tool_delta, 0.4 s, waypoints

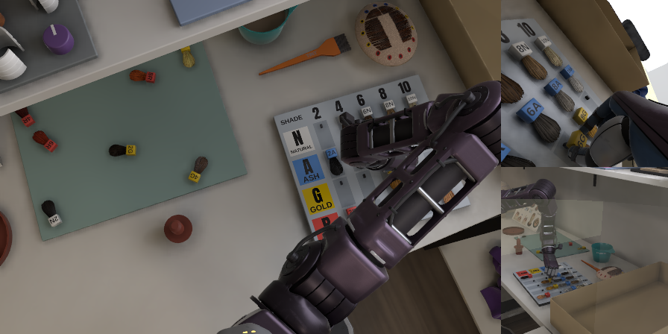R 287 1088 261, 5 98 -18, 97 -1 24, 8, tips 13 25 104, 13 53 105, 6 38 53, -8 36 47, -18 35 42. Base. Camera 1130, 0 97 23, 100 0 0

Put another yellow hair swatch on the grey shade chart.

R501497501499499498492t501511497i501489496m500500500r500499500l500500500 B500500500
